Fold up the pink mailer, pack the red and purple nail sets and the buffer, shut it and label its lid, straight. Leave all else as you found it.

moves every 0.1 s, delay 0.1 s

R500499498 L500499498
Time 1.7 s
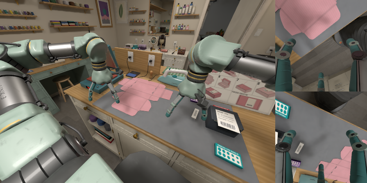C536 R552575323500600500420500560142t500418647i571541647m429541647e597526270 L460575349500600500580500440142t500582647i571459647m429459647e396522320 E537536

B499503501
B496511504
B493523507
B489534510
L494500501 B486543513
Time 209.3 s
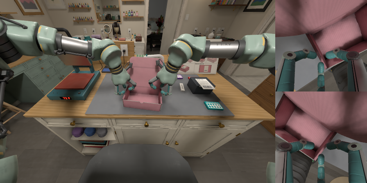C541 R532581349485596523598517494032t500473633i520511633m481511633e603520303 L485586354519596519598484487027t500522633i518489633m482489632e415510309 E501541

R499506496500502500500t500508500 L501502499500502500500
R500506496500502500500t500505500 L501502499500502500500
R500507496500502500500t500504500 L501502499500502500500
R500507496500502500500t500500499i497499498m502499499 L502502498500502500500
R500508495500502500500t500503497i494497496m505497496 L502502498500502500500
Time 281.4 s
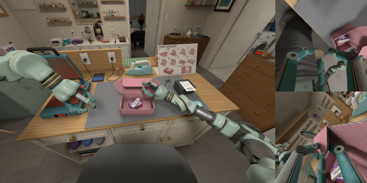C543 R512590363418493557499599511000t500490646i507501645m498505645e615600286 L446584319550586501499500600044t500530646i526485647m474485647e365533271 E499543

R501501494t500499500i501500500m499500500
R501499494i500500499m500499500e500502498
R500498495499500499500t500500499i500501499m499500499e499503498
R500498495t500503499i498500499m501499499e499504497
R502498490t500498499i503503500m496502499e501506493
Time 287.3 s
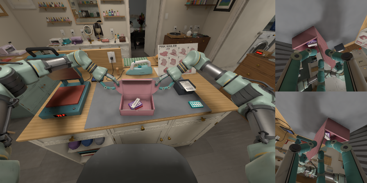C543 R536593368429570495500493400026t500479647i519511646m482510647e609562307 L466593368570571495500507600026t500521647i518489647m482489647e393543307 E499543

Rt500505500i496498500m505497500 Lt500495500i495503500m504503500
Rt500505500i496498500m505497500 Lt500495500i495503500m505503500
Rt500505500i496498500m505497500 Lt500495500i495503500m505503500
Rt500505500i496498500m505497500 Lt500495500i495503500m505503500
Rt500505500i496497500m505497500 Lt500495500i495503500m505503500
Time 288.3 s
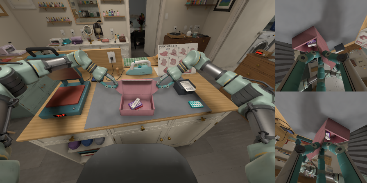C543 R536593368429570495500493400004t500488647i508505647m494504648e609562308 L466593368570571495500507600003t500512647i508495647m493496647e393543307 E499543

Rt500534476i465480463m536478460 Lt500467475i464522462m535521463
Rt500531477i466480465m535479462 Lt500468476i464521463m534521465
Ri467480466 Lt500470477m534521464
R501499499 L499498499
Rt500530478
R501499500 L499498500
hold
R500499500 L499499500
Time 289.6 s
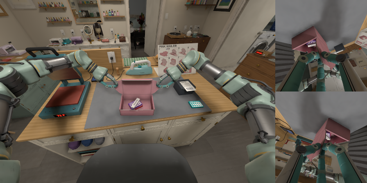C543 R536593368429570495500493400000t500492645i506504645m496504646e608562308 L466593368570571495500507600000t500508646i505496645m495496645e394543308 E499543

R501499500 L499498500
hold
hold
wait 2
R500498497500505500500 L500498497500495500500
R500498495500510499500 L500499495500489500500
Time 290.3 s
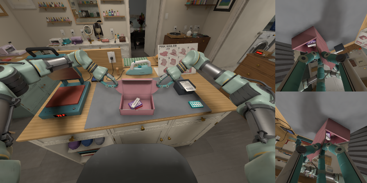C543 R536593369429570495500493400000t500492645i506504645m496504646e608562308 L466593369570571495500507600000t500508646i505496645m495496645e394543308 E499543

R499499493500516499500 L501499494500484501500e486492488
R499499492500520498500 L501499492500480502500e484490486
R498500492500522498500 L502499492500479502500e485487485
R498500492500522498500e516501486 L503499492501478501500e487489487
R496500491500522499500 L504500492500478501500
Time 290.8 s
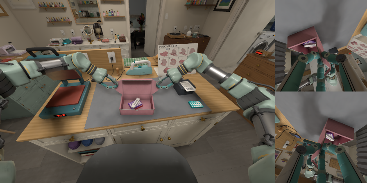C543 R536594368431572510479493402000t500492646i506504645m497505646e614564303 L466594368569572509480507598000t500508646i505496645m495495645e388540303 E499543

R495501490501522499500 L506500490500477501500
R492501487501522499500 L509500487500478501500
R488500483500520499500 L512499483500480501500
R484500480500516499500 L516499480500484501500i465521464e507473497
R480499480500512499500 L520499479500488500500e509479501
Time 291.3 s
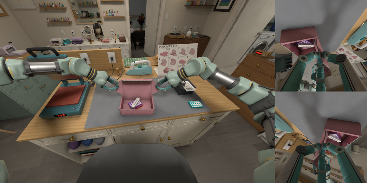C543 R534593364438573530451494413000t500492646i506504645m497504646e620564298 L468594365561573530451505587000t500508646i505496645m496496645e384531298 E499543

R478499483500511500500 L522499482500489500500e512485505
R479499486500510500500t500524484i474483476m528483474 L521498486500490501500t500477485i472518475m528517475e513490508
R483498489500507500500t500508496i490493494m511493493 L516497488500492501500t500492496i490508493m511506493e510494507
R487497490t500499500i502498500m500501500 L513497490t500501501i503502501m500498500e506497505
R488498490t500498500i504498500m500502499 L512497491t500502500i504501500m499497499e506498505
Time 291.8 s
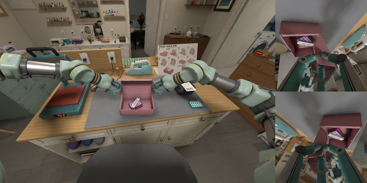C543 R529593359445573541436495423000t500491645i504509645m495503646e620563298 L473593359554574540436505577001t500509645i502491645m493497646e387524297 E499543

R487498491t500501500i502497500m502501499 L514498492t500499499i502503499m502498499e508499507
R486499493t500501499i502497499m501501499 L515498494t500499499i502503499m501498499e510499508
R484499495t500499498i504498499m497503499 L517498495t500500499i505501500m497497500e510499509
R483500495t500492498i512502499m488507499 L517499496t500507499i515500500m490494501e512500510
R484500496t500498498i509499500m492504499 L517499497t500501498i512503500m494497501e511500510
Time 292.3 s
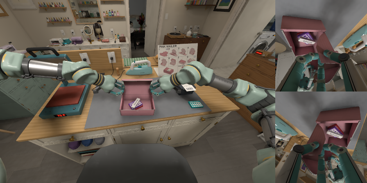C543 R524593356446573541435494424010t500484647i507510646m492506647e618563301 L477593356553574541435505576011t500517648i506488646m491495646e389523299 E499543

R487499496t500491499i512503501m486507499 L514499497t500508498i514498500m489494500e510501509
R491499496t500493499i507502501m493503500 L509499496t500504498i505498500m495497500e507501506
R499498493t500492500m495502501 L500498493500501500500t500507499i504497501m494497500e499501500
R509498491500498500500 L490498491500503500500e491501493
R520497492500493500500 L480498492500507499500e483501486
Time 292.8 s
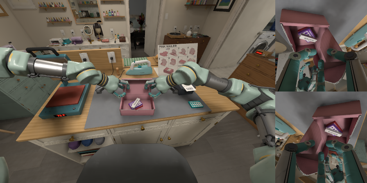C543 R520593355445573541436494424036t500471645i521512646m478513646e615563303 L482593355554574541436505576034t500528646i520488646m480488646e392523301 E499543

R527498495500488500500 L473498495500512499500e477509483
R534498498500486501500t500501500i496498499m504498499 L467498498500514499500i497502499m503502499e472519481
R539498500500488501500t500505499i493496497m508496497 L461498499500512499500t500496499i492505497m508505497
R539498501501489501500t500506499i492495497m509495497 L461499500501512499500t500495499i491505496m509505497
R534499503503488500500t500507498i493496497m508495497 L466500501503513499500t500494499i492504497m508504497
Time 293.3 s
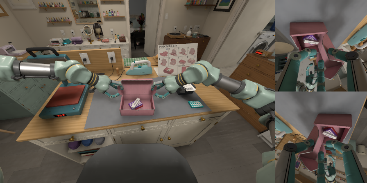C543 R531592353440573533446494416033t500470646i518511645m481511646e623563295 L471592354559574533446506584032t500529645i519489646m481489646e382527294 E499543

R524500504505485500500t500500501i505503502m495503502 L476500503506516500500t500499502i505497502m495497502
R514501506507481500500t500500501i503502502m497502501 L486501506508519500500t500499502
R507501508508479500500t500503500i498499500m502499499 L493501508509522501500t500500501i503498501m497498501
R503501509509477500500t500501501i504502502m497502502 L497501509509523501500t500498500i503498501m497498501
R501501509510477500500t500502500i499500500m501500500 L499501508509523500500
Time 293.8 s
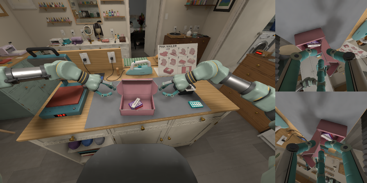C543 R540593355434571524466500406026t500475646i517510645m484510645e627563291 L462593356566571524466499594029t500525647i518489646m481489646e376537290 E499543

R501501508510476500500t500500501i505503502m495503502 L499501508509523500500
R501501508510476500500 L499501508509524500500
R501501508509476499500 L499501508510524500500
R501500509509477499500 L499501508510524500500
R501500509509477500500 L499501508510523500500
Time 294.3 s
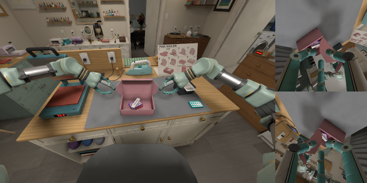C543 R541594359429569510498513401030t500477646i520512647m481512646e623564295 L461594359571570510498488599030t500524646i520488646m480488646e379543295 E499543

R501501508509477500500 L499501508509523501500
R501501508509477500500 L499501508509523501500
R501500508509477500500 L500500508509523501500t500498499i497502499m502502499
R500500507509479500500 L500500507509521500500t500495498i493504497m507504497
R500500505507484500500 L500500505507516500500t500499499i498501499m502501499
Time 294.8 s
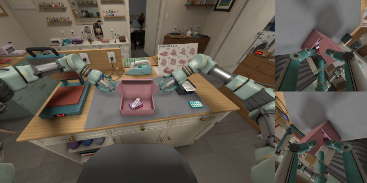C543 R541595362428569495530524408031t500477647i520512647m480512646e616562302 L461595362571570495530475592030t500523646i520488646m480488646e386545302 E499543

L499500503504510500500t500501501i502499501m498499501
hold
hold
hold
hold
